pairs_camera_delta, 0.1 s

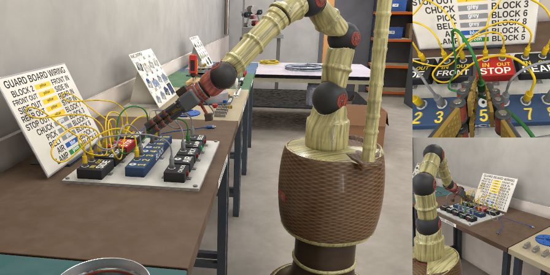R -169 -38 1444, -80 55 25, 14 -24 96, 13. Base. Camera 1322, 1 -96 -27

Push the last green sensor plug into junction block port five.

position x=-1 y=+11 z=+4 rotation rx=-0.3 ry=-0.1 rz=+0.0 grip=-12
